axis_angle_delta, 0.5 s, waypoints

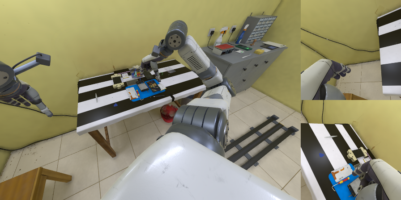R 357 -435 279, 0 0 -100, 100 -1 0, 68, tips 15 -10 123, 15 101 125, 6 44 74, -10 40 66, -21 39 60. L 562 -35 285, 0 0 -100, -100 0 0, 96, tips 15 12 123, 21 -106 124, 4 -106 125, -13 -107 122, -28 -104 102. Base. Camera 96 -66 569, 40 -57 -72, -82 -57 0

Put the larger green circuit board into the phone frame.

right position: 3.2 -8.5 -5.9; rotation: -0.01 -0.01 -1.00 11.4; gripper: 3.8; thumb: 0.0 1.9 -0.6; index: 0.1 -2.7 -1.8; middle: 0.0 0.0 0.0; ring: 0.0 0.0 0.0; little: 0.0 0.0 -0.1
left position: 0.0 0.0 0.0
base: 0.0 0.0 0.0
